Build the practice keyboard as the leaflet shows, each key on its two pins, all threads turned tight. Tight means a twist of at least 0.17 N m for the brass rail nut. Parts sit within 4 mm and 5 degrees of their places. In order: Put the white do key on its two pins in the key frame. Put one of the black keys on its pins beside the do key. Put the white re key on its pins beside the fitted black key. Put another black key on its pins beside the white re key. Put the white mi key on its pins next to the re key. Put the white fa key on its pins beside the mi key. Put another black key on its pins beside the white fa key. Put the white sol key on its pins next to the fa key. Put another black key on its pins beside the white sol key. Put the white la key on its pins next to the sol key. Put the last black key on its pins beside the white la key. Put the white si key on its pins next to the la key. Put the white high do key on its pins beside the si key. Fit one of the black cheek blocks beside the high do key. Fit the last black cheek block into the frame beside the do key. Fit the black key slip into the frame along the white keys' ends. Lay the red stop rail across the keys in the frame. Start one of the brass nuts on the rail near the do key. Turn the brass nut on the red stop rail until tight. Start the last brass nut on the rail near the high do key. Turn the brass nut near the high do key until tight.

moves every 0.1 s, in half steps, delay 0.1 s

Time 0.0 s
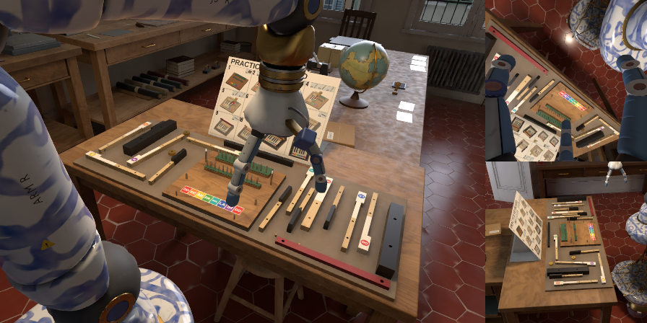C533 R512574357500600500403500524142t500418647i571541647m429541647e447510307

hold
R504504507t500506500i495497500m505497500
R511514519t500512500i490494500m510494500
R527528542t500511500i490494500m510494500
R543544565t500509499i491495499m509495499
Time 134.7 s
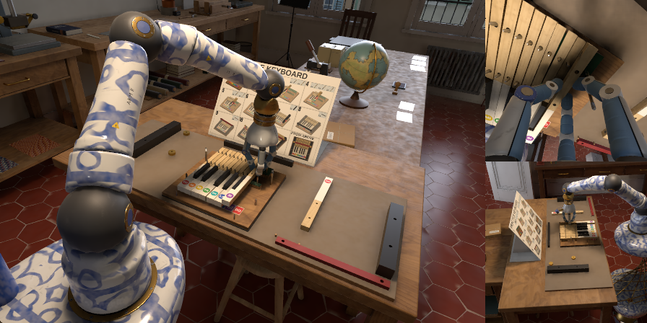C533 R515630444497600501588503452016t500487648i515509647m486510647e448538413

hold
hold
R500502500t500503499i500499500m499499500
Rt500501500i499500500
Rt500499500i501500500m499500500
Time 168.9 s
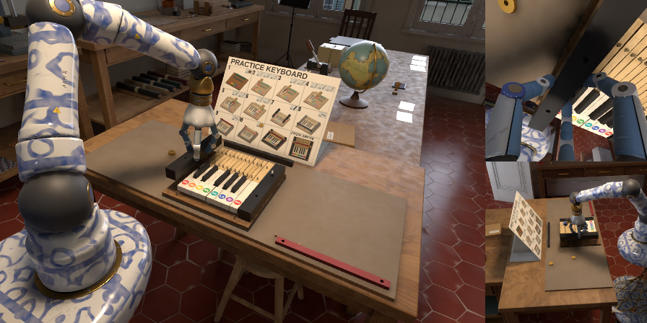C533 R470623453493600496588504453044t500474648i527517646m472517647e411530414

hold
hold
R499514501
R499528501501500501500
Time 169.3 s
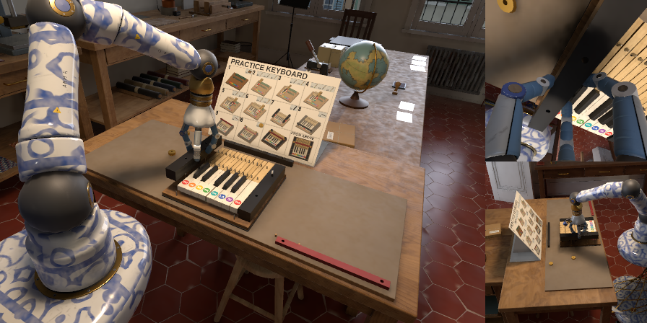C533 R471623453493600496588504453044t500474648i527517646m472517647e411530414

R500530500
R499522499
R500512500
hold
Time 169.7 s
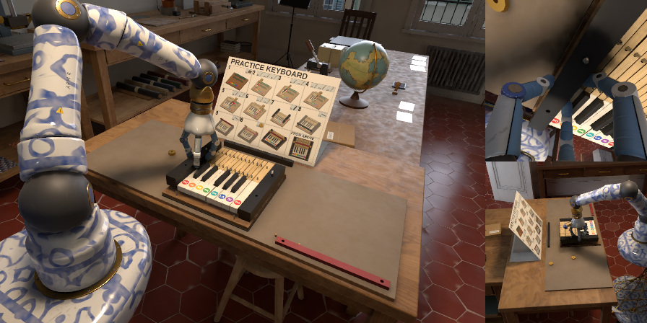C533 R470629453493600496588505453044t500474648i527517646m472517647e412532416

hold
Rt500508497m500498500
Ri493492498
R499500499t500503499i498496499m500499500
R499502499t500501500i501501500m500499500
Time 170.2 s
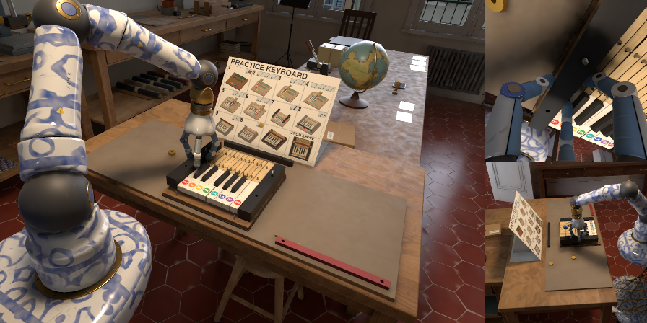C533 R471629453493600496588504453045t500473648i527517646m472518647e412532417

R500500500t500499500i502501500m499500500
Rm498500500
R500498500t500499499i503501500m497501499
R500494500t500494499i507502500m495502499
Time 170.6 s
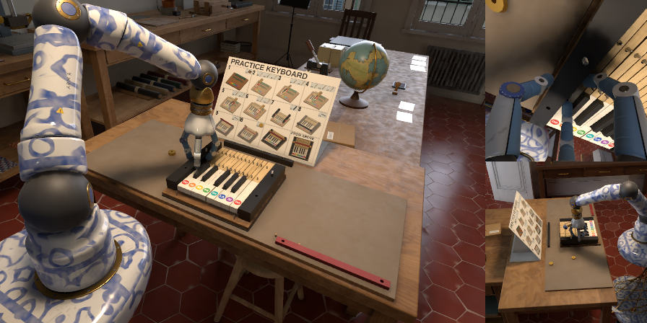C533 R471629453493600496588504453048t500472648i527518646m471518647e412532417

R500484500t500492499m497501500
R501472501500498500500t500494499i503500500m499499500
R511454509501488499500t500498499i499498500m502498500
R525444520501472499500i497498500m503498500e513494496
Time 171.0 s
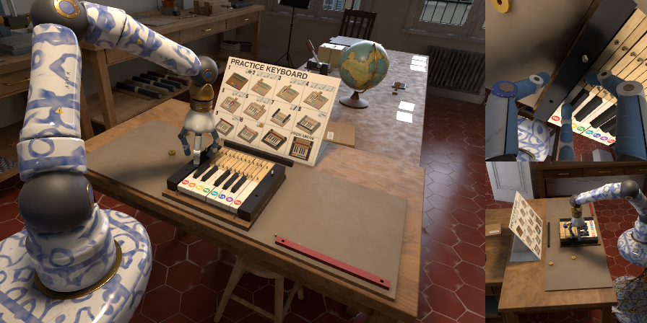C533 R470626453493600497588505453059t500465647i533520646m467520647e412531415

R553460543501444499500t500501500i497498500e539514520
R580484564503418497500e568532540
R596498574504406496500e583542544
R596500574506402497500e590548540
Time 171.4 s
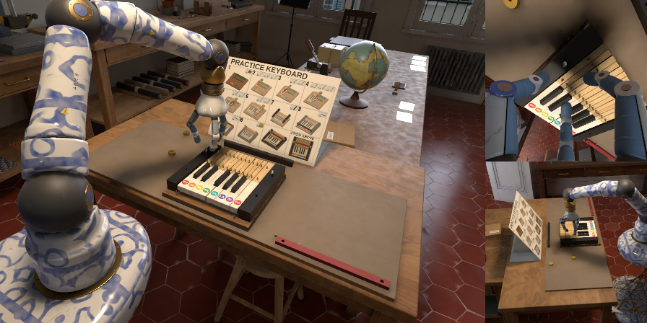C533 R481618462496600495599503490054t500465647i530518646m470518646e420533419

R596502574507402499500e597556533
R594504576508402500500e603564528
R593506574508406500500
R586512567508414500500
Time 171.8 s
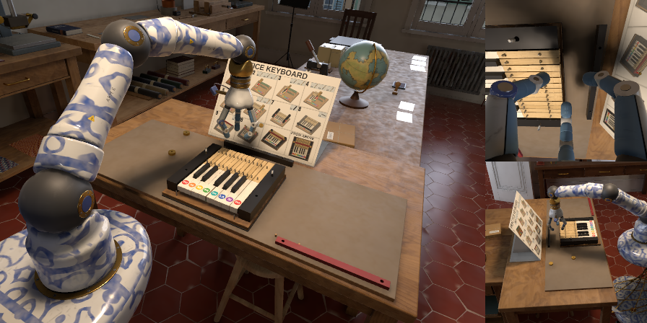C533 R501618478500600497581502558053t500466647i530517646m470518646e441546426

R560536544507440501500
R528556520504472501500
R508554509503490500500
R503540503
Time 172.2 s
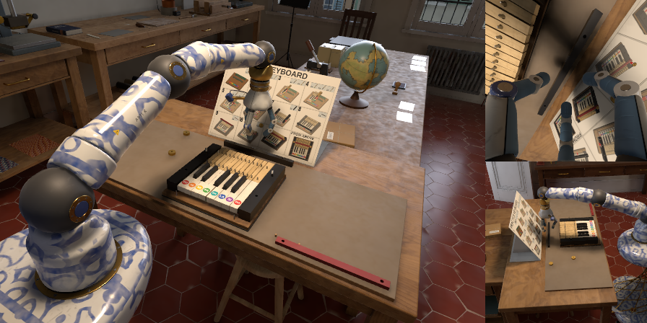C533 R514625487499600499548501588053t500466647i530517646m470518646e458562429

R501522501
hold
hold
hold
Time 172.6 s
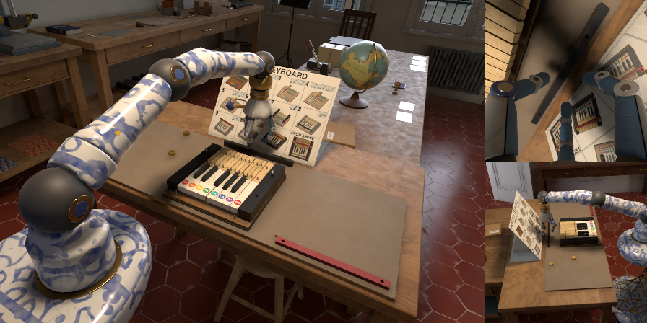C533 R514630488500600500547501588053t500466647i530517646m470518646e458563430

R499502499t500506500i496498501m504497500
R499506499t500511500i491495501m509494500
R497508500501498499500t500503499i497498499m503498499
R496510499t500512496i485491495m515491495
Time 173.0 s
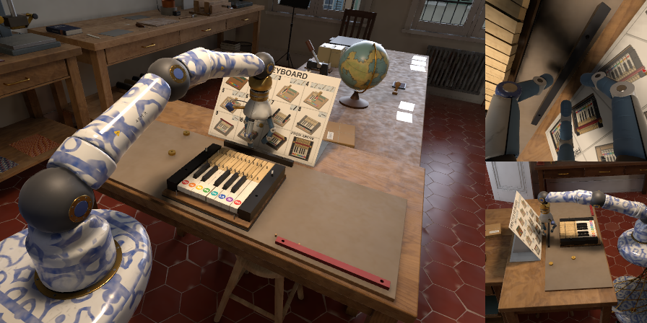C533 R514631488500600500547500588041t500473647i525515647m475514647e458563430

R496508499t500503500i497498500m503499500
R497508500t500506499i493496498m506496498
R497508500t500513495i484491492m515491492
R497510500t500501500i498499500m502499500
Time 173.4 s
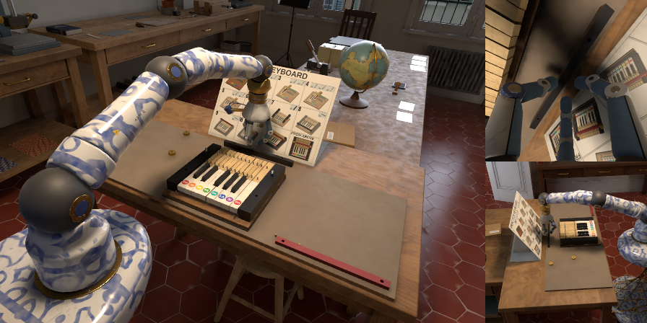C533 R513633488500600500547500588026t500479645i518510645m482510644e456562430

R499512499t500495502i505503503m495503503
R500516500t500491504m490506506
R500518500
R500518500
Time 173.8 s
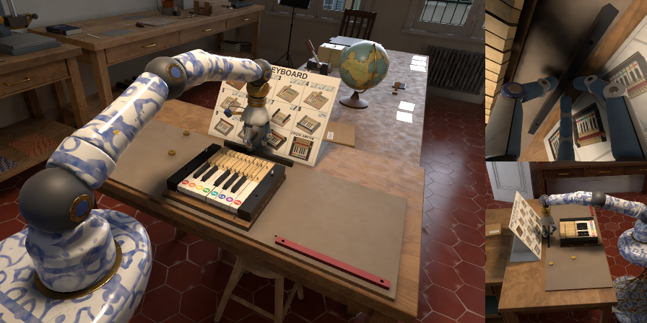C533 R513636488500600500547500588028t500477646i519511646m481511646e456562430

R500512500
hold
hold
hold
Rt500512500i497498500m503498500
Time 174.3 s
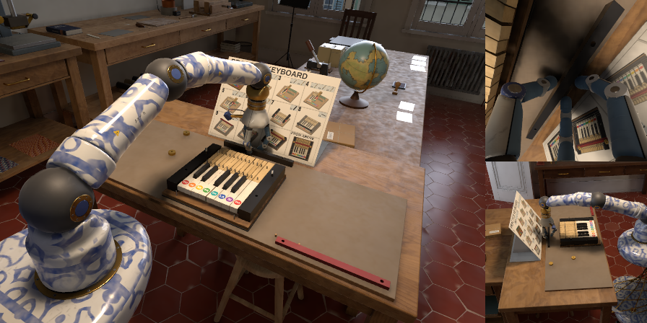C533 R513639488500600500547500588030t500477647i520511646m480511647e456563431

hold
hold
Rt500510499i497498501m503498500
Rt500513497i496496500m504496499
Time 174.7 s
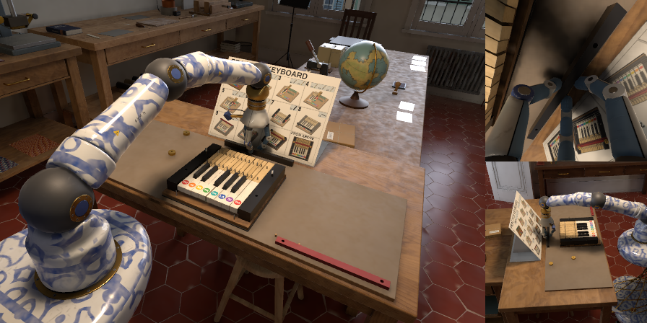C533 R513638488500600500547500588023t500485648i518511647m482511647e456563431

Rt500515495i495494499m506494498
Rt500516492i495492498m506492497
Rt500516490i495489496m507489496
Rt500513491i495487495m507487495
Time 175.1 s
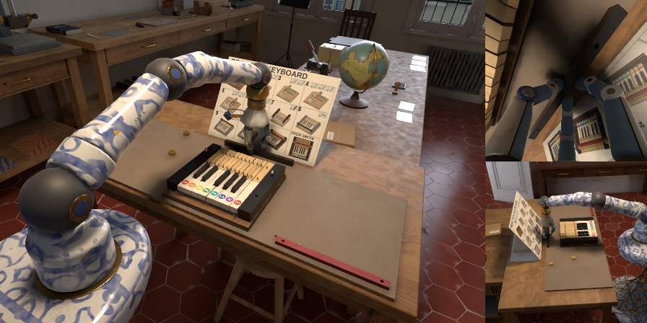C533 R513638487500600500547500588020t500488648i517513648m483513648e456563431

hold
hold
hold
R501484499
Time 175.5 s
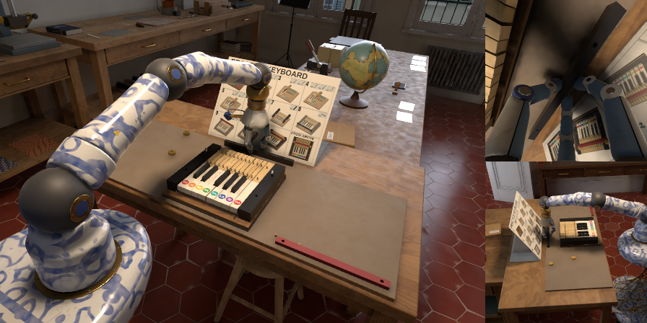C533 R513639488500600500547500588019t500486647i516510647m484511647e456563431

R501464499
R500438500
R497420497
R489420477e477454486
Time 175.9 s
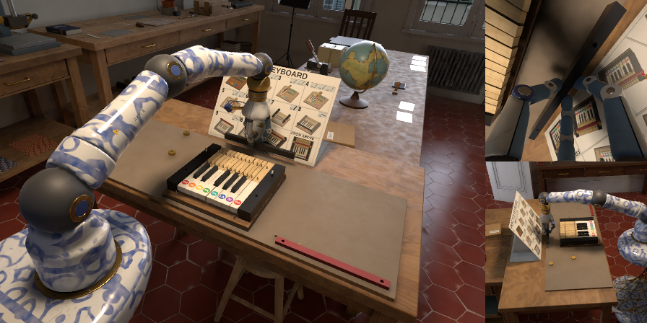C533 R513629488500600500547499588019t500486647i516510647m484510647e456561430

R476434453
R460462425
R447486401497502500500
R440498388497504500500
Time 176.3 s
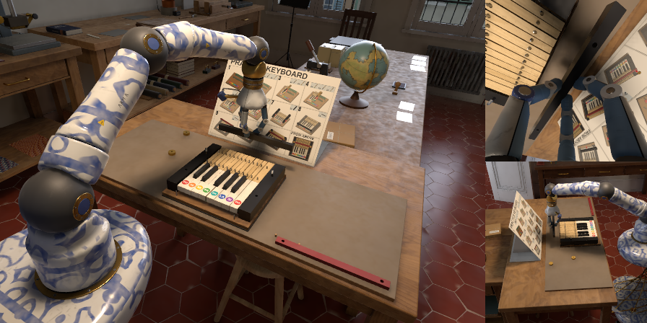C533 R507618476500600501547499588019t500486647i516510647m485511647e447546425

R439500386
R440500388497502500500e443428430
R439498386496502501500e448434425
R440498388496502501500e460440416
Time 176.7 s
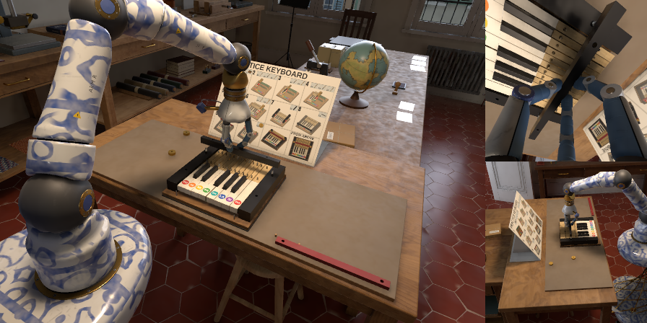C533 R494618452501600501549498587019t500486647i516510647m485510647e433527410

R441500386496504501500e470444404
R441500386e477450391
R444500389499502501500e488458380
R451510405499502501500
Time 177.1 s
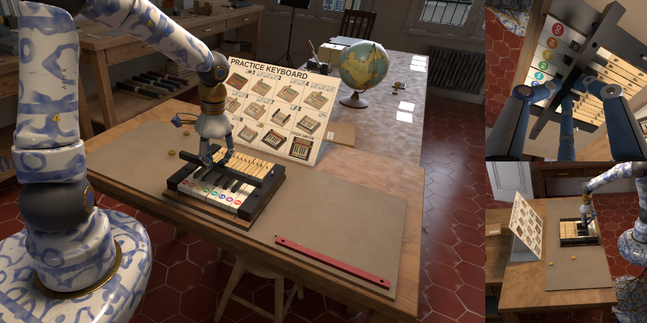C533 R482618428501600501551499586019t500486647i516510647m485510647e426514389

R460520425
R476526456
R490528482
R499518496497502500500
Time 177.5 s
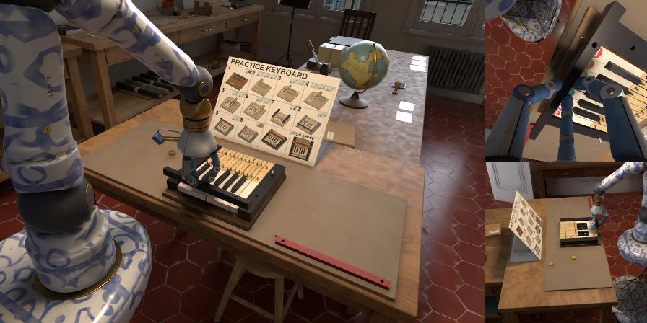C533 R475622414500600501552499586019t500486647i516510647m485510647e427510370

R500506500
hold
hold
R499522501501494501500
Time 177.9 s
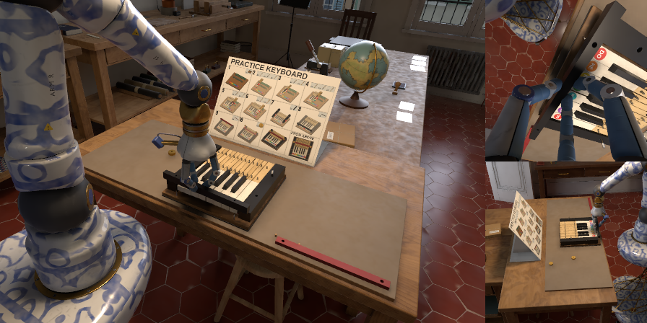C533 R475624414500600500552500585019t500486647i516510647m485510647e427510372

R497542500503490500500
R500534500
R501514499
hold
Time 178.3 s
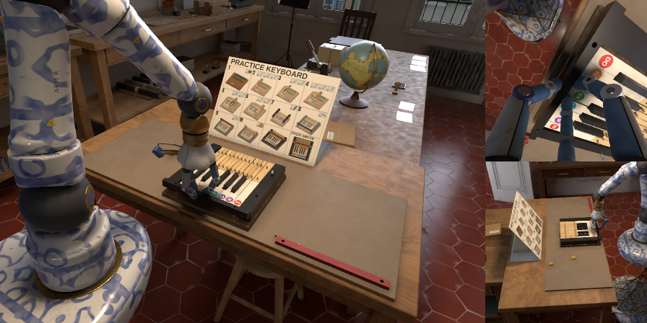C533 R475630414500600501549499587019t500486647i516510647m485510647e426512379

R500502500
R500506500
R499510499
R499510499
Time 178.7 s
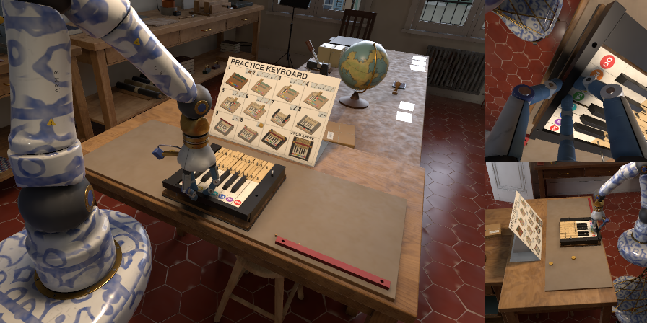C533 R475631414500600501549499587019t500486647i516510647m485510647e426512380

R500506500
hold
hold
hold
R500502500t500502500i500500499m499500500
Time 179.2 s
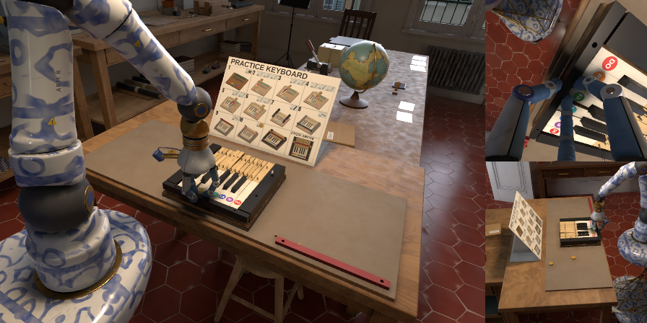C533 R475632414500600501549499587019t500485647i516510647m485510647e426512382

Rt500499500i499500500m501500500
Ri501500500m499500500
R500498500t500499499i502500500m498500500
Rt500499499i503501500m497501500
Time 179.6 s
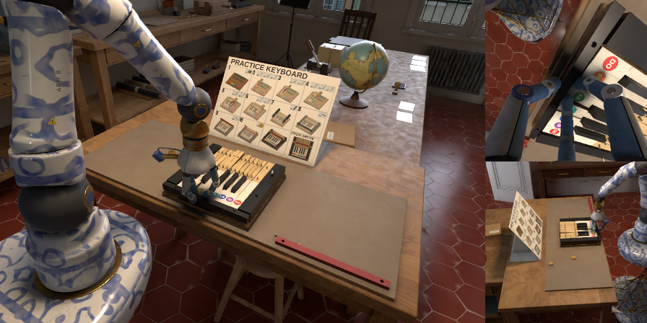C533 R475633414500600501549499587021t500483648i517511647m485511647e426512382

R500494500t500498499i503501500m497501500
R500484500t500494499i505502500m495502500
R500474500t500495500i503501500m496501500
R500468500t500497500i500499500m498500500
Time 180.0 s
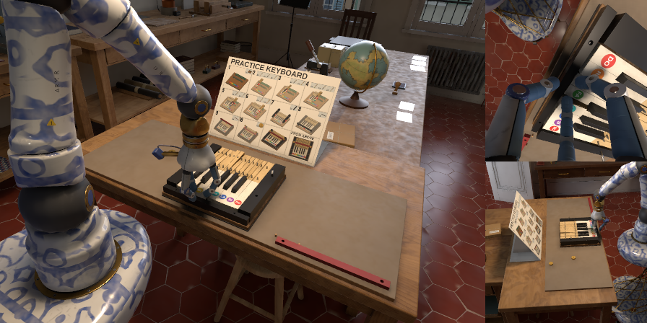C533 R475630414500600502548499587029t500479647i520512647m481513647e426512380

R500470500i498499500m501499500
R500482500t500501500m502498500
R500492500
R500498500500500500500
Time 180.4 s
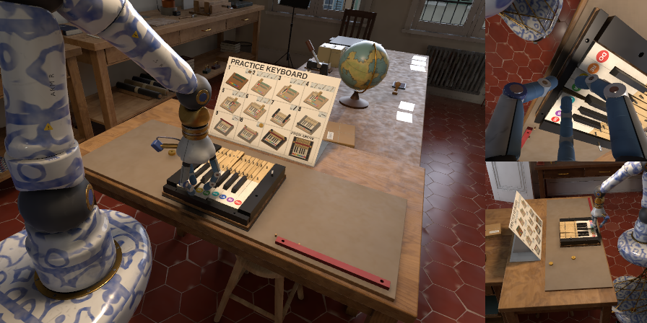C533 R475625414500600502549498587029t500478647i519511647m481512647e427510373

hold
Rt500499500
Rt500491503i507504503m492504503
Rt500472505i524514505m476514505
Rt500453503i541523503m459524503
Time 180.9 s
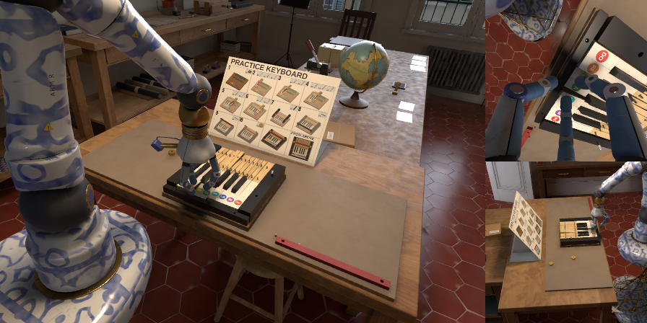C533 R475625414500600502549498587031t500476648i520512647m480511647e427510372

Rt500454498i544525497m456525497
Rt500466494i531518494m468518494
hold
hold
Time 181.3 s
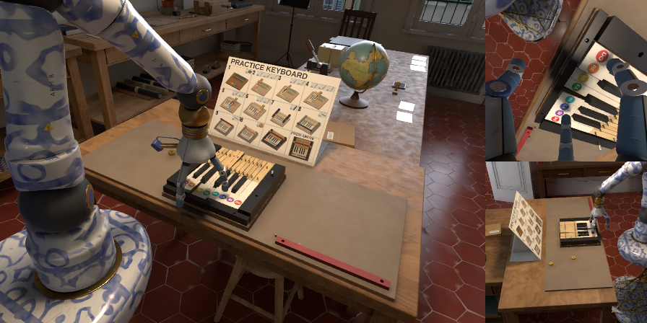C533 R475625414500600502549498587134t500425649i565537649m435537649e427510372

hold
hold
hold
R513500493t500506500i497498500m503499500
